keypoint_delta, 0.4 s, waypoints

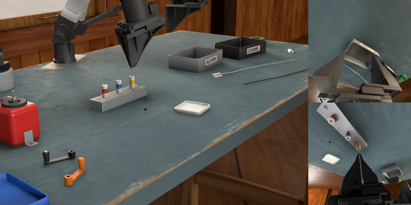R -55 252 1061, 23 96 13, -47 -1 88, 4. L 48 215 1348, 0 100 4, 23 -4 97, 75. Camera 1136, 0 31 95, 100 1 0

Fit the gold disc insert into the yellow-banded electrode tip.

R501505501497500503501500495
